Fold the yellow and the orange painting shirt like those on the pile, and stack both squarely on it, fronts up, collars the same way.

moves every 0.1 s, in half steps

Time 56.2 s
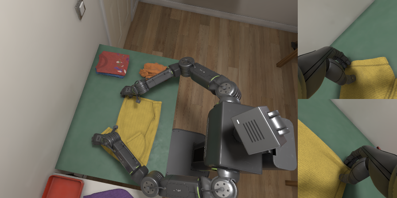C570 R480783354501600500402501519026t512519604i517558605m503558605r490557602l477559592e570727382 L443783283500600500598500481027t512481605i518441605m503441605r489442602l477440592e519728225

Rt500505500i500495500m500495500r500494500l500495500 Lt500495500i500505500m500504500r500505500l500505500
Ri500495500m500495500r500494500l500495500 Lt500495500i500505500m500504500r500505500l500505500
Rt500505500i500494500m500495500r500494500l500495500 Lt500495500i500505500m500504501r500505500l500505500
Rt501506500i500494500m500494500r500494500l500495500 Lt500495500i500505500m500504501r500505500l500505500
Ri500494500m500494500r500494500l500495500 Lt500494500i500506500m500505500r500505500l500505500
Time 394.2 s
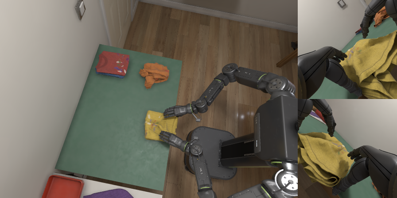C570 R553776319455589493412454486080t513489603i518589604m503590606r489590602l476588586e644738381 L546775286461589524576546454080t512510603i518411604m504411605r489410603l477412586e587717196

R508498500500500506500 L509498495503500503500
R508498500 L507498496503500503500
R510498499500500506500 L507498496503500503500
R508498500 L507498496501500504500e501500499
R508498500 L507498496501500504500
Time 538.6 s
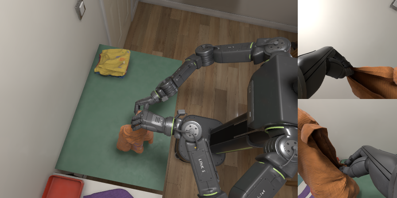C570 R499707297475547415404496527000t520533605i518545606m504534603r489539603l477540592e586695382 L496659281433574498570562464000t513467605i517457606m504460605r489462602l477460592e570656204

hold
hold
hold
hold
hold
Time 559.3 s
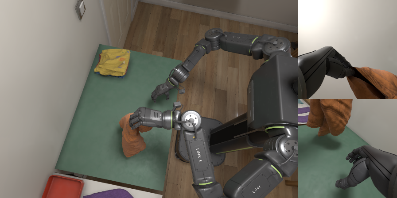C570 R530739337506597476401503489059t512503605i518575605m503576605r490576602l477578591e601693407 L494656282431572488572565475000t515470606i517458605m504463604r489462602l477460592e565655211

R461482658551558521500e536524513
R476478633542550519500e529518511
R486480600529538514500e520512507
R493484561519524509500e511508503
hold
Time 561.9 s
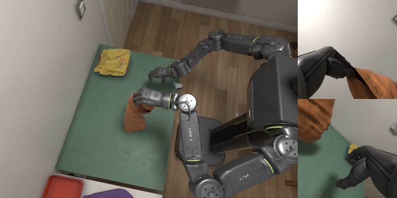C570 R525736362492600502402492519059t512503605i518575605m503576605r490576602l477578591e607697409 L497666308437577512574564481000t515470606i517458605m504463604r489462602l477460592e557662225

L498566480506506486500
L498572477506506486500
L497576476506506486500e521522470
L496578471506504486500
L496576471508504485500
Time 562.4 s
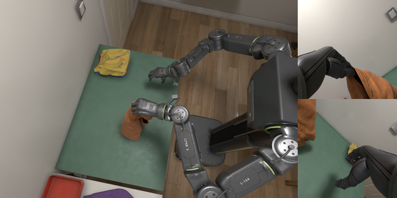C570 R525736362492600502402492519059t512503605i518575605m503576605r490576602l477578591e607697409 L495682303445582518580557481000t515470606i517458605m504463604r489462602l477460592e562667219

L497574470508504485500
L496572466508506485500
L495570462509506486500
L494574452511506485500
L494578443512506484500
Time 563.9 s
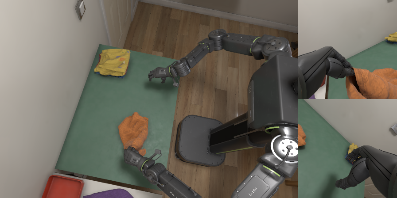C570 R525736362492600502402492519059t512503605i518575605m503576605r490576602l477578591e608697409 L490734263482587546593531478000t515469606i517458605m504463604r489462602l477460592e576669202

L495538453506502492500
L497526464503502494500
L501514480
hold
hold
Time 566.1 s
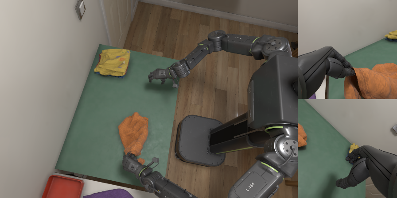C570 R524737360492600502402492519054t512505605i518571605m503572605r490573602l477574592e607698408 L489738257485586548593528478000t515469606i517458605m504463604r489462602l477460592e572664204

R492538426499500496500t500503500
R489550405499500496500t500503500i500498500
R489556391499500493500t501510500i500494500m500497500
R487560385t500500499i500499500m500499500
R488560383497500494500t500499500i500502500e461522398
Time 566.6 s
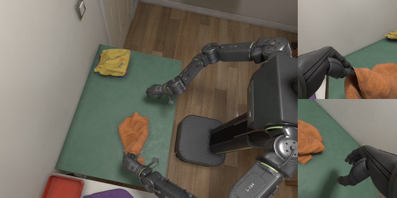C570 R522749338497600501402497519045t513511604i518568605m503570605r490571602l477573592e600704392 L489738257485586548593528478000t515469606i517458605m504463604r489462602l477460592e572664204

R489556391497500494500m500501500
R490550403
R493538425499500496500
R495526447
R497514470
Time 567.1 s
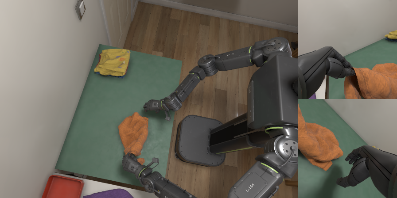C570 R519758321500600500402500520049t513508605i518570605m503570605r490571602l477573592e594707374 L489738257485586548593528478000t515469606i517458605m504463604r489462602l477460592e572664204

L503498503
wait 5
R503498503
hold
hold
hold
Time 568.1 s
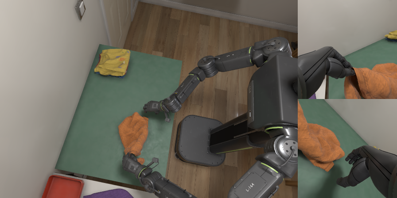C570 R519758320500600500402500519049t513508605i518570605m503570605r490571602l477573592e594707372 L489738257485586548593528478000t515469606i517458605m504463604r489462602l477460592e572664204

R504498504499500501500t500497500i500503500m500503500r500503500l500503500 L504494504
R507496507497502503500t500495500i500505500m500505500r500505500l500504499 L505488509497498503500
R512494513493504504500 L505480517493498504500
R518490516491506505500l500502499 L507474523490496504500
R522488521487506507500 L507464531487496507500
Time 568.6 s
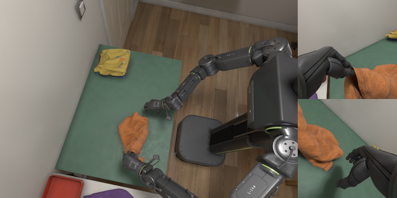C570 R521757322498600496402499522059t512503605i518575605m503575605r490576602l477574592e596708375 L489735259483588544593529478000t515469606i517458605m504463604r489462602l477460592e573665203

R526488525486508508500 L510456537483494508500
R528486531481510509500 L508448541480492510500
R531486534480512510500 L509442546478490512500
R532484535478514512500e542512551 L508438550477490513500
R534486537477514513500 L508434553475490512500
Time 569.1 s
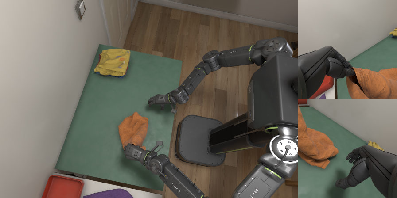C570 R526754328490598483405495530059t513503605i518575605m503575605r490576602l477574592e604711384 L490725268474592529592532479000t515469606i517458605m504463604r489462602l477460592e577671201

R532486538477516513500 L509434557474490513500
R529486538475516512500 L510434558474490513500
R528488537475516512500 L510436558474490513500
R525488536477516513500 L510438558474490510500
R523490534477516513500 L510442558474490510500
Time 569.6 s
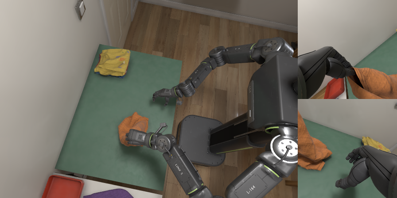C570 R531752335478592468410493542059t513503605i518575605m503575605r490576602l477575592e614714393 L491711279465593509591536479000t515469606i517458605m504463604r489462602l477460592e571671206

R518492532477514513500 L509444557476490509500
R513494532477514513500 L509448557476490509500
R511494530477514513500 L510450558474490507500
R510494532477516513500 L511450563473490509500
R511496530475518514500e542504516 L513448570473488509500e447468584
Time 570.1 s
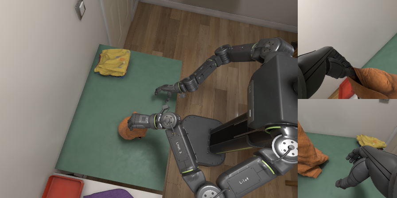C570 R533750341465583456416493553059t513503605i518575605m503575605r490576602l477575592e625715398 L493701291459591489590538479000t515469606i517458605m504463604r489462602l477460592e562669218

R511498530474518516500 L514450580474488507500e439396596
R511498530474518516500 L515448581473488506500e444318619
R511498530474518519500 L512446576470486506500e463288643
R511496530474520519500 L510444567469484507500e490306658
R510498529475520520500 L507442564469484507500e513346662
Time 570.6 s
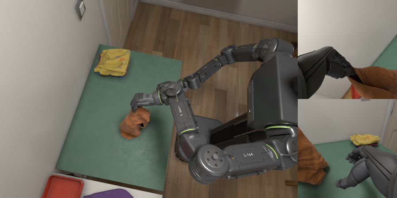C570 R535749347449568447424494565059t513503605i518575605m503575605r490576602l477575592e635717400 L495691307457584467590538479000t515469606i517458605m504463604r489462602l477460592e552638244

R510498526475518520500 L508444565471484507500e527386657
R509500522478518520500 L510450564474486505500e535420644
R509500519481516518500 L510458561476488503500e537448626
R508498517484514515500 L509464554480490502500e535468606
R507498513485512514500 L508468547483492502500e532480588
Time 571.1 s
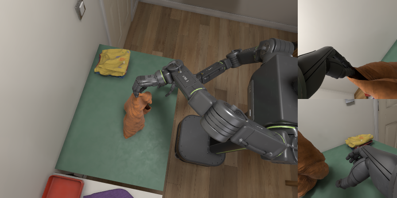C570 R536749352435552445433496574059t513503605i518575605m503575605r490576602l477575592e645721396 L496681320458575449591537481000t515469606i517458606m504463604r489462602l477460592e559620273

R505498509488510511500 L507476534487494501500e526490563
R504500504 L506484522490496501500e518496543
R503500503497504506500 L504490510e509500524
L503494503
hold
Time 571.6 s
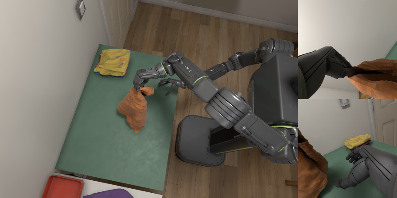C570 R536749353431547445436496577059t513503605i518575605m503575605r490576602l477575592e648722392 L497678324459572444591537481000t515469606i517458606m504463604r489462602l477460592e563618282

hold
hold
hold
hold
R502498496 L502500493
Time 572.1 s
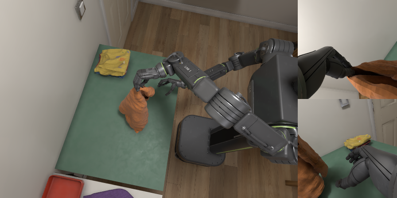C570 R536749353430546445436496577059t513503605i518575605m503575605r490576602l477575592e648722392 L497678324459572444591537481000t515469606i517458606m504463604r489462602l477460592e563618282

R502498493
hold
R502498496
hold
hold
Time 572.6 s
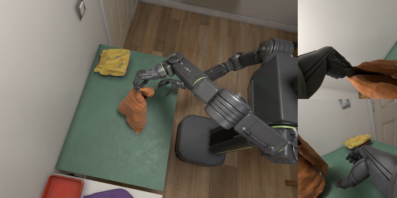C570 R536749353430547445436496577059t513503605i518575605m503575605r490576602l477575592e648723392 L497678323459572444591537481000t515469606i517458606m504463604r489462602l477460592e563618282

hold
R501494499 L502494496
R501480499e497484500 L502480496e500484500
R501462499e497466500 L503462497e500466500
R501444499e497450500 L503444497e500450500
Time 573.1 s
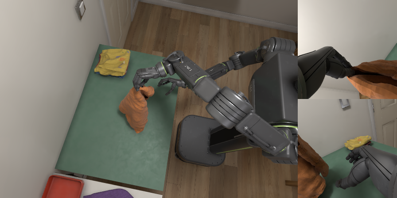C570 R536745353430546445436496577059t513503605i518575605m503575605r490576602l477575592e648720392 L497675323459572444591537481000t515469606i517458606m504463604r489462602l477460592e563615281

R503434497e496444504 L503434497e501444499
R503438497e497446503 L503438497e500446500
R503444497e496448501 L503442497e500448500
R501448499e497448500 L501448499e499452501
R501452499e497448497 L501450499e499452501
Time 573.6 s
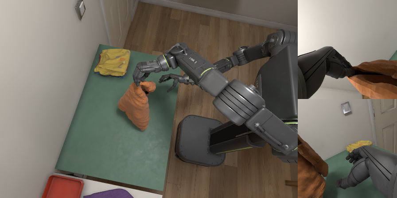C570 R536732353430547445436496577059t513503605i518575605m503575605r490576602l477575592e648709392 L497662323459572444591537481000t515469606i517458606m504463604r489462602l477460592e563604281

R501460499e499452493 L503460497e496458504
Le497474503
hold
hold
hold
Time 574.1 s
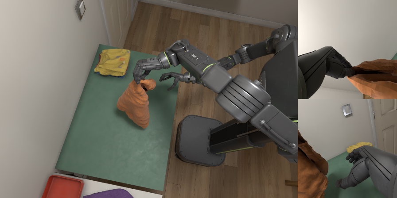C570 R536729353430547445436496577059t513503605i518575605m503575605r490576602l477575592e648703391 L497659323459572444591537481000t515469606i517458606m504463604r489462602l477460592e563598282

hold
hold
hold
hold
hold
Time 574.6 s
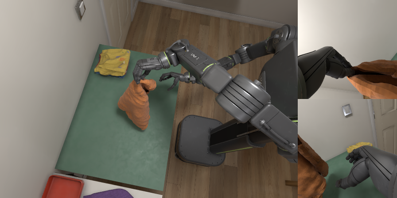C570 R536729353430547445436496577059t513503605i518575605m503575605r490576602l477575592e648703392 L497658323459572444591537481000t515469606i517458606m504463604r489462602l477460592e563598282

hold
hold
hold
hold
hold
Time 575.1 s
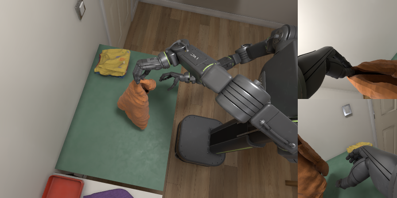C570 R536729353430547445436496577059t513503605i518575605m503575605r490576602l477575592e648703392 L497658323459572444591537481000t515469606i517458606m504463604r489462602l477460592e563598282

hold
hold
hold
hold
hold
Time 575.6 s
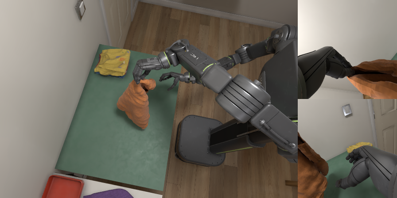C570 R536729353430547445436496577059t513503605i518575605m503575605r490576602l477575592e648703392 L497658323459572444591537481000t515469606i517458606m504463604r489462602l477460592e563598282

hold
hold
hold
hold
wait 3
R497498494500502500500
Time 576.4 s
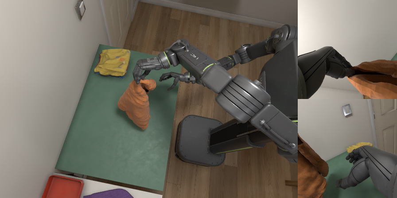C570 R536729353430547445436496577059t513503605i518575605m503575605r490576602l477575592e648703392 L497658323459572444591537481000t515469606i517458606m504463604r489462602l477460592e563598282

R493496490500504500500
R484492482499508501500
R478488476499512501500
R471486472499514501500
R469486469499516501500
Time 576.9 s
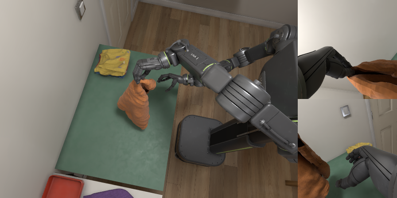C570 R532727350427546449441496581059t513503605i518575605m503575605r490576602l477575592e646705385 L497658323459572444591537481000t515469606i517458606m504463604r489462602l477460592e563598282

R469486469497516503500
R471488472497516503500
R477490478499514501500
R484492482
hold
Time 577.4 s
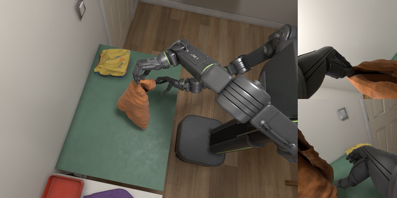C570 R526725345422544456450497587059t513503605i518575605m503575605r490576602l477575592e640708375 L497658323459572444591537481000t515469606i517458606m504463604r489462602l477460592e563598282

R499496496501502501500
hold
hold
L501498499
hold
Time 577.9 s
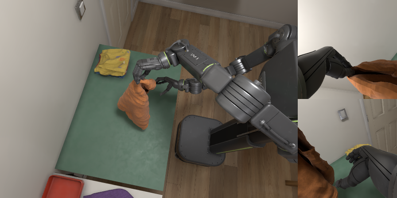C570 R525725344421544457451496587059t513503605i518575605m503575605r490576602l477575592e640708374 L497658323459572444591537481000t515469606i517458606m504463604r489462602l477460592e563598282

R500500497499502501500t500504500i500494500m500495500r500495500l500496500
R495500494499504501500t500509500l500496500
R488502492499508501500t500504500i500494500m500495500r500495500l500497500e482500481
R479502489499512501500t500503500i500496500m500495500r500495500l499501499e474500469
R472502485499516501500t500503500i500497500r500495500l499503498e468500456
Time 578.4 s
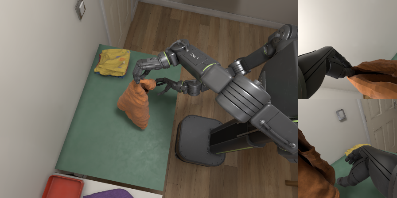C570 R523725343419543461455497589046t513509605i518568605m503568605r490569602l478568594e638708371 L497658323459572444591537481000t515469606i517458606m504463604r489462602l477460592e563598282

R467504482500518503500l499504498e463500447
R465506480498518504500t500502500i500498500l499508498
R467504482498518504500t500508499i500495500m500497500l499507498
R468504483497514503500t500501500i500500501m500499500l500499499
R468504486499510501500t500499500i500501500l500497500
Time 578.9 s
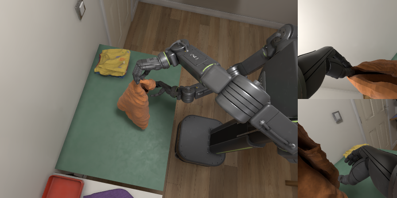C570 R515726340413540471467497594038t513515605i518565606m503565605r490567602l478569593e631708360 L497658323459572444591537481000t515469606i517458606m504463604r489462602l477460592e563598282

R467506487500506503500m500501500l499498499e457488483
R467504487500506503500l499501499e449486495
R467504487e446484506
R467504487499504501500l499502499e443482509
R468504489499504501500l500500499e447480508
